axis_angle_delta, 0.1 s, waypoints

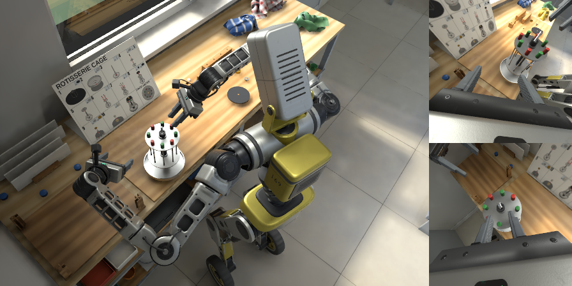R 329 230 299, 16 60 -79, 97 -26 0, 33. L 312 461 252, 53 -62 -57, -76 -65 0, 80. Base. Camera -369 621 1276, 44 -38 -81, -57 -82 7

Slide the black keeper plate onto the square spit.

right position: 0.0 0.1 -0.1; rotation: -0.97 0.18 0.16 0.1
left position: 0.0 0.0 0.1; rotation: -0.23 0.10 -0.97 0.3
base: 0.0 0.0 1.3
